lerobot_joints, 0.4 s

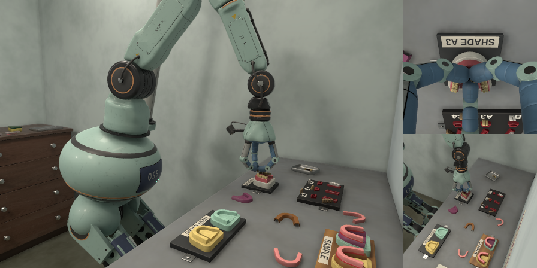R joints -1 22 123 -1 24 -46, 375 9 776, 1 0 -100, 66 75 0, 4, tips 0 -9 133, 8 3 132, -10 6 133. Torso joints 186. Base. Camera 464 -772 1008, -32 93 -16, 95 33 2
{"j1.pos": -1.3, "j2.pos": 21.9, "j3.pos": 122.9, "j4.pos": -1.1, "j5.pos": 24.2, "j6.pos": -46.2, "grip.pos": 2, "thumb_x.pos": 0.0, "thumb_y.pos": -9.0, "thumb_z.pos": 132.6, "index_x.pos": 8.3, "index_y.pos": 3.0, "index_z.pos": 132.1, "middle_x.pos": -9.5, "middle_y.pos": 6.3, "middle_z.pos": 132.8, "t1.pos": 186.2, "forward.pos": 0.0, "left.pos": 0.0, "turn_left.pos": 0.0}

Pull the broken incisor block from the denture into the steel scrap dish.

{"j1.pos": -2.1, "j2.pos": 21.4, "j3.pos": 121.9, "j4.pos": -1.1, "j5.pos": 26.2, "j6.pos": -44.5, "grip.pos": 11, "thumb_x.pos": 0.0, "thumb_y.pos": 10.0, "thumb_z.pos": 113.7, "index_x.pos": -17.6, "index_y.pos": -6.0, "index_z.pos": 106.1, "middle_x.pos": 15.6, "middle_y.pos": -10.8, "middle_z.pos": 102.9, "t1.pos": 186.2, "forward.pos": 0.0, "left.pos": 0.0, "turn_left.pos": 0.0}
